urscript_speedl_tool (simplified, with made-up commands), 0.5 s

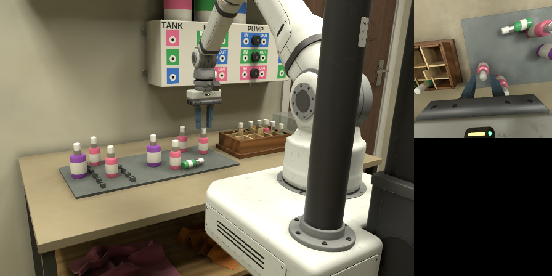R -7 273 1165, 1 100 0, -86 1 -50, 32. Base. Camera 382, 0 26 96, 100 -2 0

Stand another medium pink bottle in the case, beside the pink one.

speedl(in_tool([0.000, -0.001, 0.027, 0.00, 0.00, 0.00]), a=5)
rq_move(181)
set_base([0.000, 0.000, 0.000])
